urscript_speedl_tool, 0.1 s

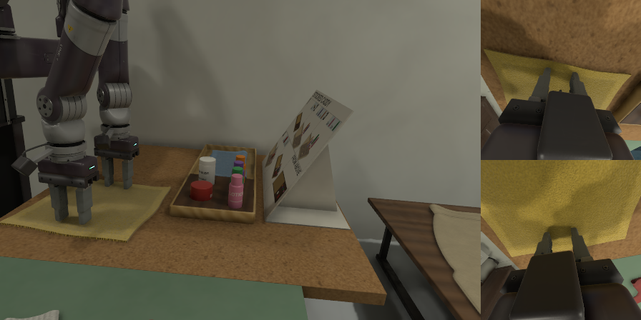R -312 333 584, 0 100 0, 99 0 -15, 40. L -290 337 776, -1 100 1, 99 1 -14, 40. Base. Camera 1134, 2 31 95, 100 -8 0

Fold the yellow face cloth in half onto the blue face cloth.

speedl(in_tool([-0.001, -0.009, 0.009, 0.00, 0.00, 0.00]), a=5) # right
rq_move(146) # right
speedl(in_tool([-0.003, -0.008, 0.008, 0.00, 0.00, 0.00]), a=5) # left
rq_move(146) # left
set_base([0.000, 0.000, 0.00])
